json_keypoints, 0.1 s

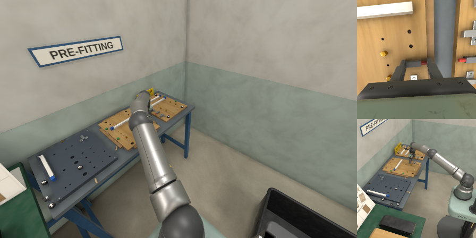R 687 -378 10, 18 0 -98, 1 -100 0, 49. Base. Camera -14 84 673, 49 -60 -63, -78 -63 0
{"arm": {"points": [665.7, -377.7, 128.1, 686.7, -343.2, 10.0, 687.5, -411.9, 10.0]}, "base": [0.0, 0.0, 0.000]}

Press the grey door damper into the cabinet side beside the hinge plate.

{"arm": {"points": [664.8, -377.0, 127.8, 687.2, -335.1, 9.9, 688.1, -418.8, 10.0]}}
